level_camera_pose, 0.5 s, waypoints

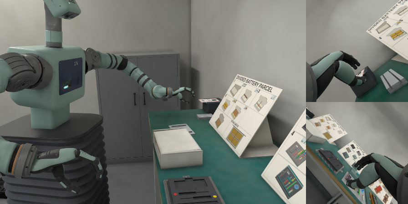R -154 289 473, 52 85 12, 82 -53 20, 43, tips 13 12 104, 18 67 105, 3 67 105. L 209 353 1433, 74 67 -5, -67 74 -10, 34, tips 13 -16 104, 18 -63 105, 4 -62 105. Base. Camera 463, -1 25 97, 100 4 0
R462572368552585512582447520043t500500500i500500500m500500500 L552588608574567495433574490034t500500500i500500500m500500500 B500500500

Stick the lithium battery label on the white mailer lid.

Rt499500500 L561592625578562507440578484034t500499500
